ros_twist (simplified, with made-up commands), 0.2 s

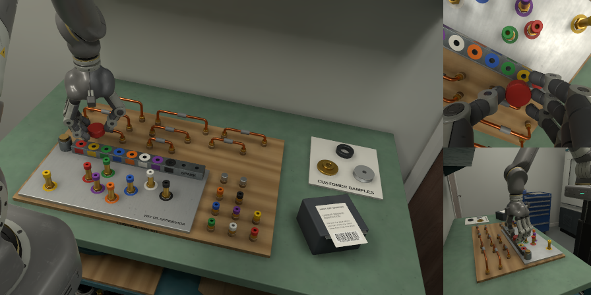R 592 141 104, 0 0 -100, -47 88 0, 38, tips 0 -30 175, 30 26 177, 0 32 178, -30 26 177. Base. Camera -120 -318 758, 75 13 -65, 26 -96 9

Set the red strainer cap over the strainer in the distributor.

twist: {linear: {x: -0.027, y: 0.097, z: 0.003}, angular: {x: 0.00, y: 0.00, z: 1.27}}
gripper: {position: 0.024}
thumb: {thumb_x: 0.000, thumb_y: 0.000, thumb_z: 0.000}
index: {index_x: 0.000, index_y: 0.000, index_z: 0.000}
middle: {middle_x: 0.000, middle_y: 0.000, middle_z: 0.000}
ring: {ring_x: 0.000, ring_y: 0.000, ring_z: 0.000}
cmd_vel: {linear: {x: 0.000, y: 0.000}, angular: {z: 0.00}}
